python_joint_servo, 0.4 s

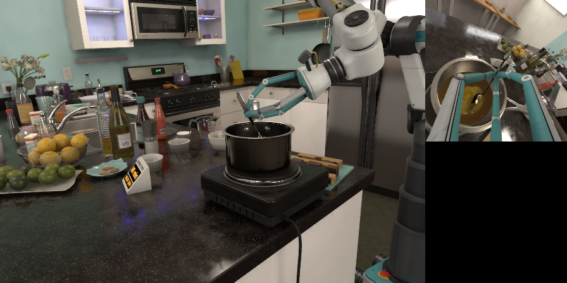R joints 121 3 -128 89 -116 87 24, 695 -93 221, 72 -54 -43, -55 -83 12, 0, tips 0 -8 198, 3 2 198, -4 2 199. Torso joints 407. Base. Camera 1134 529 371, -45 -85 -28, -87 48 -5
arm.servo_j([2.108, 0.059, -2.229, 1.559, -2.028, 1.525, 0.426])
arm.gripper.move(0.000)
arm.move_thumb(0.000, -0.008, 0.198)
arm.move_index(0.003, 0.002, 0.198)
arm.move_middle(-0.004, 0.002, 0.199)
torso.move(0.407)
base.move(0.000, 0.000, 0.000)

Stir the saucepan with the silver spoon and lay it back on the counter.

arm.servo_j([2.052, 0.029, -2.294, 1.544, -2.220, 1.609, 0.450])
arm.gripper.move(0.041)
arm.move_thumb(0.000, 0.015, 0.188)
arm.move_index(-0.028, -0.016, 0.180)
arm.move_middle(0.028, -0.016, 0.180)
